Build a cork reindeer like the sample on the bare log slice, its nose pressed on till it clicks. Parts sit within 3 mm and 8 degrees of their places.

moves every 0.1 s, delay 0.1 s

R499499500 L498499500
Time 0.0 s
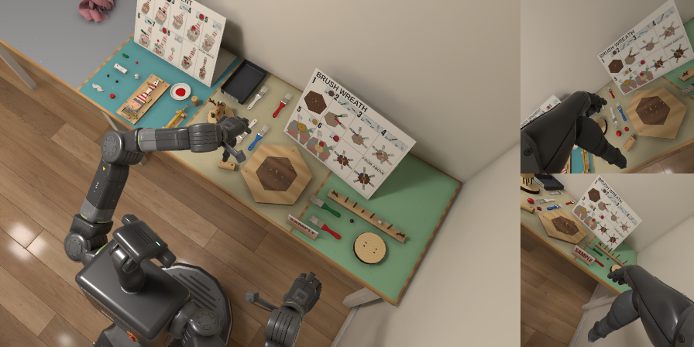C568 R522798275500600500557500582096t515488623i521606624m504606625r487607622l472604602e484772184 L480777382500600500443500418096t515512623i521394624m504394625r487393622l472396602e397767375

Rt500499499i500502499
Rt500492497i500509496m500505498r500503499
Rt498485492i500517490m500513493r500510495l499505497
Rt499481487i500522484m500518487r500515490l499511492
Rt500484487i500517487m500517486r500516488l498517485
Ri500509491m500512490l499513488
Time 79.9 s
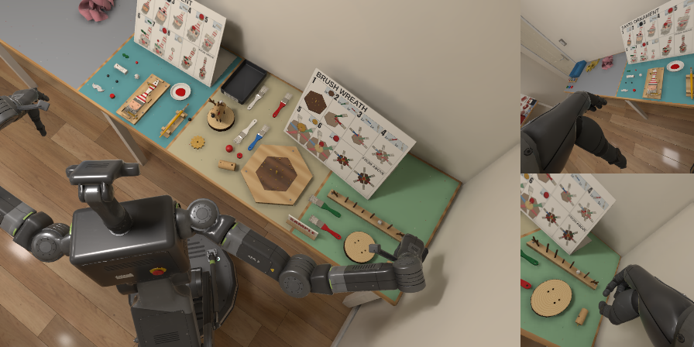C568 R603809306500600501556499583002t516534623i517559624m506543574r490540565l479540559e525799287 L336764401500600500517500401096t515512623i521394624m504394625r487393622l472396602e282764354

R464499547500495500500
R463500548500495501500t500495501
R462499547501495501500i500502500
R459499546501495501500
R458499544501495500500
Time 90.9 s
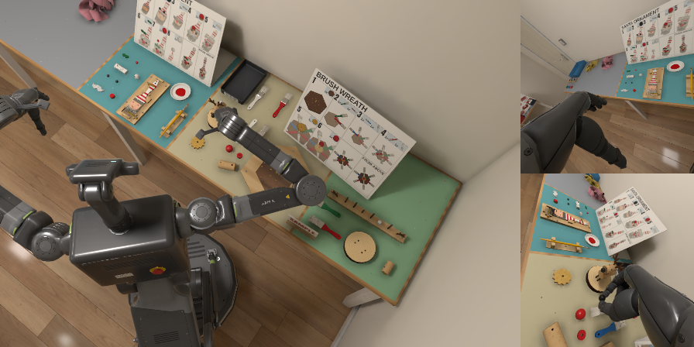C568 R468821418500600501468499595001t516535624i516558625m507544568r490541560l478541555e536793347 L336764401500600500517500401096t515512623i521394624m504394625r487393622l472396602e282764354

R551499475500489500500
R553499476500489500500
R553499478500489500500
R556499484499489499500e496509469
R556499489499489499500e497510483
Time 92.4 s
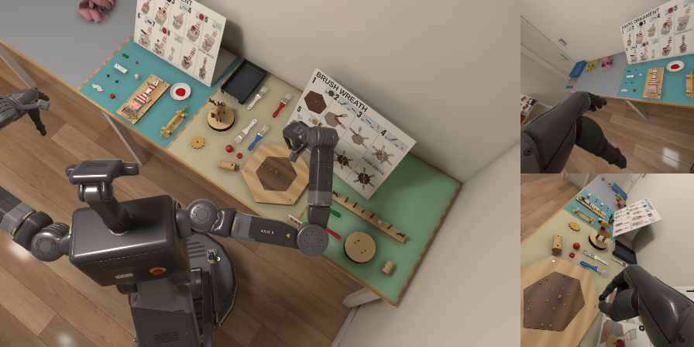C568 R526822403500600500435500576001t515535625i516558625m507544568r490541560l478541555e536799315 L336764401500600500517500401096t515512623i521394624m504394625r487393622l472396602e282764354

hold
R498499501
hold
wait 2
B500500499
B499500493
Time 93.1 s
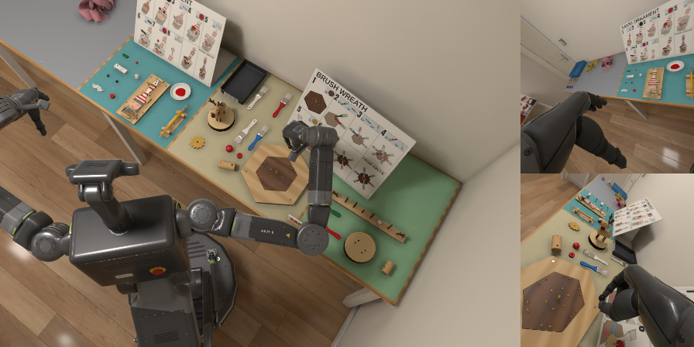C568 R525822403500600500435500576001t515535625i516558625m507544568r490541560l478541555e536799315 L336764401500600500517500401096t515512623i521394624m504394625r487393622l472396602e282764354

B498499480
B497499465
B495498451
B494498440
B493498433
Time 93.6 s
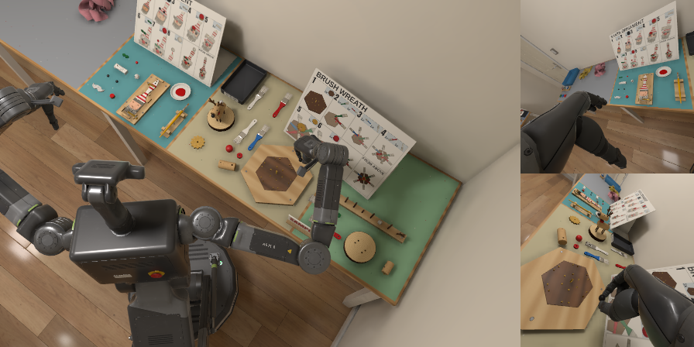C568 R536822387501600500445500583001t515535625i516558625m507544568r490541560l478541555e536799301 L348764407500600500505500400096t515512623i521394624m504394625r487393622l472396602e287764364

B492498427
B492498425
B492498425
B493498428
B494498435
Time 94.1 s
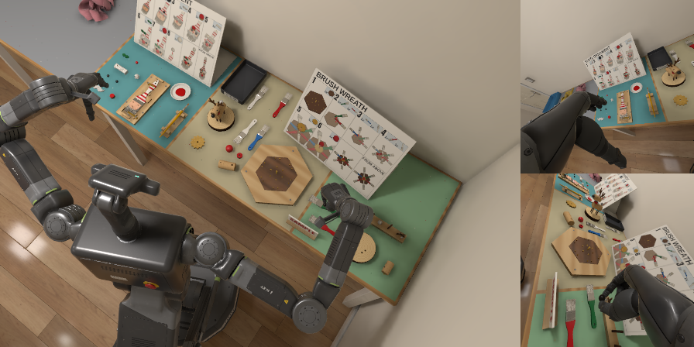C568 R553822349500600500466500594001t515535625i516558625m507544568r490541560l478541555e532799263 L375764413500600500481500402096t515512623i521394624m504394625r487393622l472396602e308764388

B495498445
B495499457
B496499470
B498499485
hold
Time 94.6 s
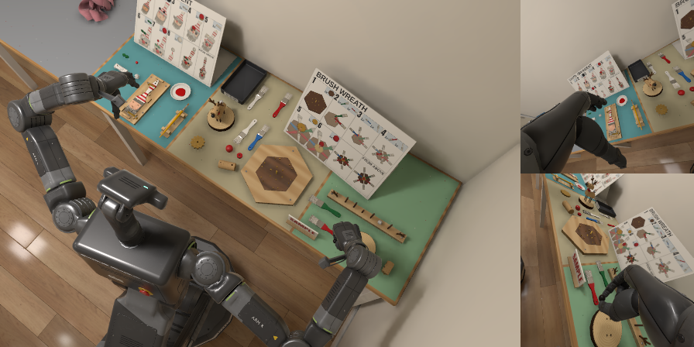C568 R559822317501600500485500599001t515535625i516558625m507544568r490541560l478541555e522799237 L397764414500600500463500407096t515512623i521394624m504394625r487393622l472396602e325764401

R500499501
hold
hold
hold
R507506502500496500500
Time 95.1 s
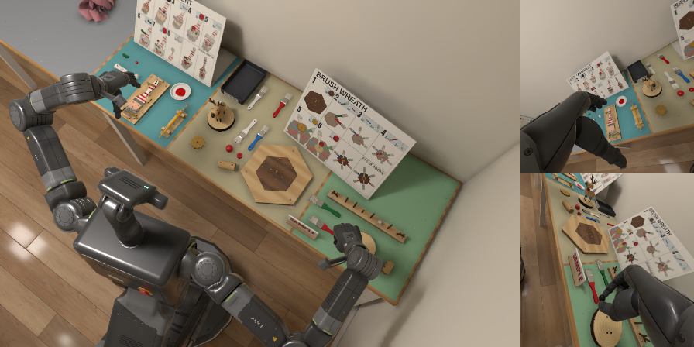C568 R560822317501600500485500599001t515535625i516558625m507544568r490541560l478541555e522799236 L397764414500600500463500407096t515512623i521394624m504394625r487393622l472396602e326764402

R517515505500492500500
R528525508500488500500
R535532510500485500500
R538535511500483500500
R535534511500484500500
